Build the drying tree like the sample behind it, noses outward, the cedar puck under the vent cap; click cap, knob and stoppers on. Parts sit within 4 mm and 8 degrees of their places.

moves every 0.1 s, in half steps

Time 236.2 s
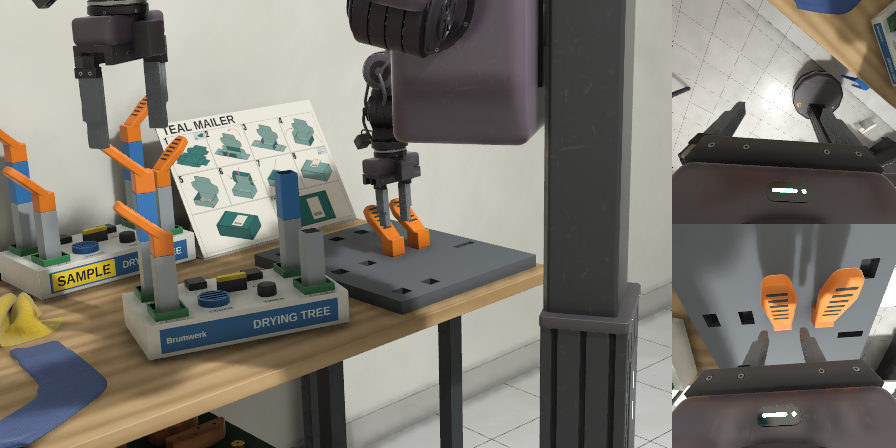C515 R522630731504600495574500567045e577517720 L443546527500600500534500594110e508462489

R497498495
hold
hold
hold
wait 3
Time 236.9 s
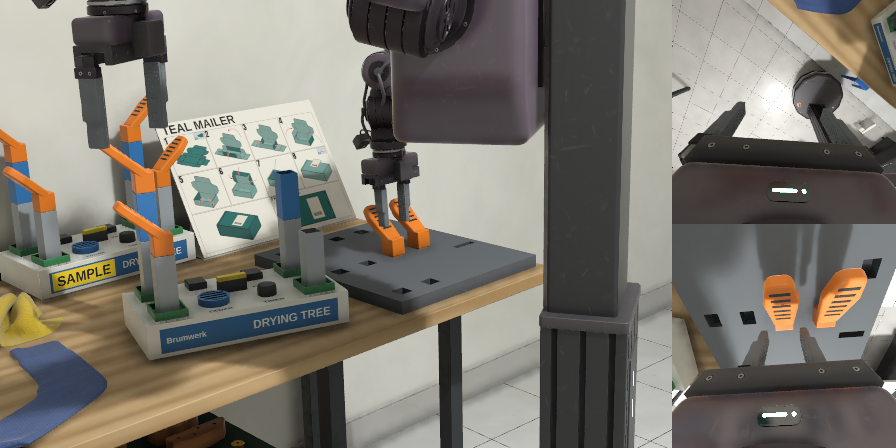C515 R521630731504600495574500567045e577517720 L443546527500600500534500594110e508462489

R502512498
R502528498e479506504
R502544500e473512505 Le498500502
R500554500
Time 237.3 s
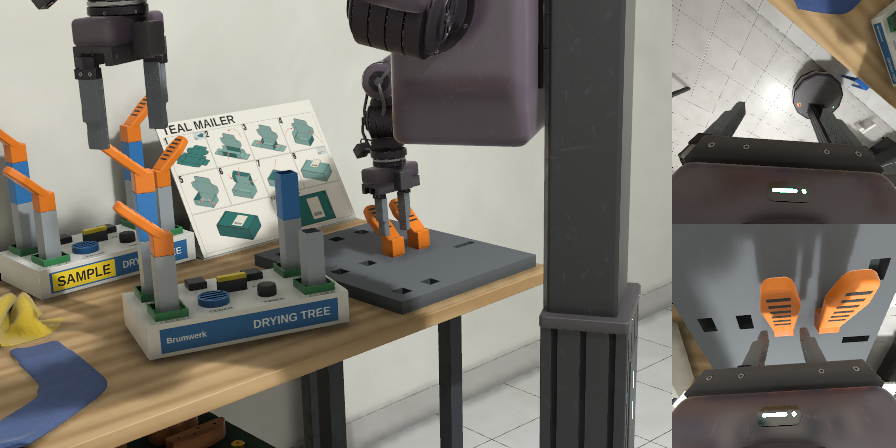C515 R521636731504600495574500567045e574519721 L443546527500600500534500594110e509463489

R503546496
R500528498
R502512498
hold
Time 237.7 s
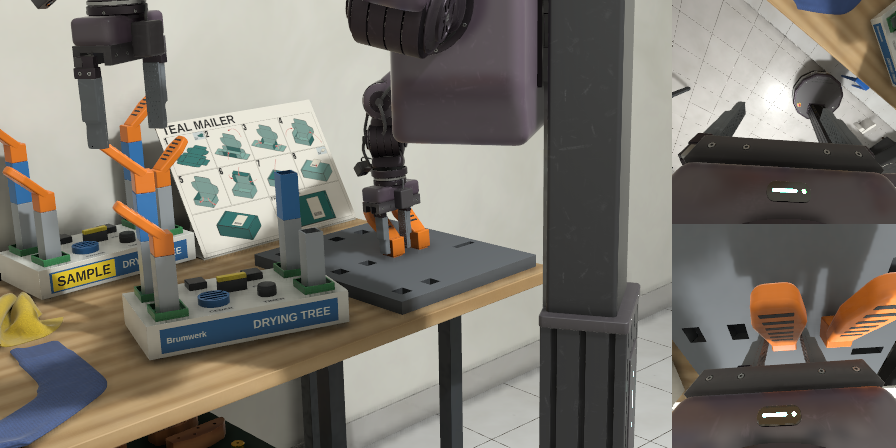C515 R521643731505600494574500567045e569520721 L443546527500600500534500594110e509462489

hold
R502498498500500500460
R500498498500500500460
R500498500500500500460
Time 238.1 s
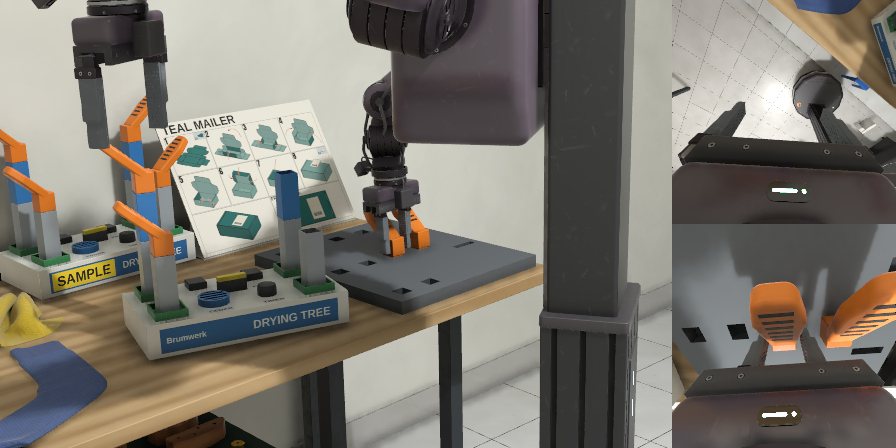C515 R521643731504600494574500567042e569520721 L443546527500600500534500594110e509462489

hold
R502498498502500500465
hold
R502494498500500500500
